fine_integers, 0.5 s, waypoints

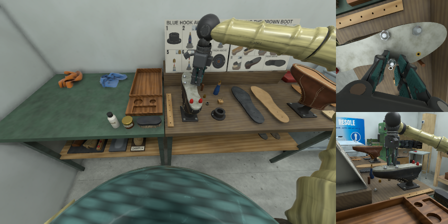R 678 -73 160, 0 0 -100, 94 -35 0, 25. Camera 128 10 501, 66 9 -75, 13 -99 0
67777,-7329,15967,25823,17884,-63,2454

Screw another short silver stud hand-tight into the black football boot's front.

67822,-7308,16024,13335,28499,-99,2456
